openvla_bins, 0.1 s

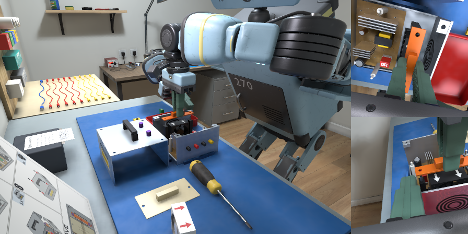R 45 -37 724, 45 65 -61, -88 19 -44, 0. L 8 -16 668, 1 91 40, -49 -35 80, 11. Base. Camera 365, -1 -92 -40

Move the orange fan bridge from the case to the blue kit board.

128 128 128 128 128 128 0 131 120 121 128 128 128 0 128 128 128
